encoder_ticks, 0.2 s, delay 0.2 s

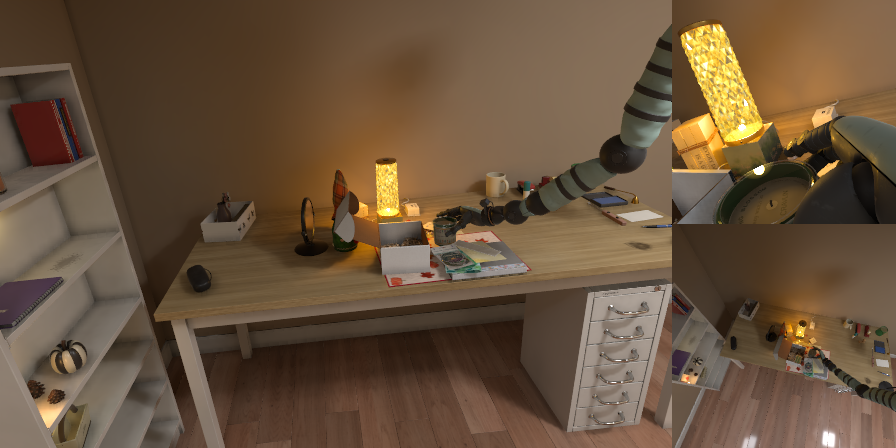R joints -92 10 47 -2 13 61, -67 569 830, -58 61 -54, 65 74 15, 82, tips 19 2 124, 27 112 122, 5 85 126, -14 80 122, -40 102 103. Torso joints 598. Base. Camera -1235 -179 1439, 62 69 -38, 71 -69 -9
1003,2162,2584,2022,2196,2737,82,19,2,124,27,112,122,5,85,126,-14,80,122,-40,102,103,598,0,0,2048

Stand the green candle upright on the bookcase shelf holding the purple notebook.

1011,2055,2890,2015,2000,2743,65,21,33,120,27,113,121,5,72,124,-13,72,121,-40,102,103,598,0,0,2048
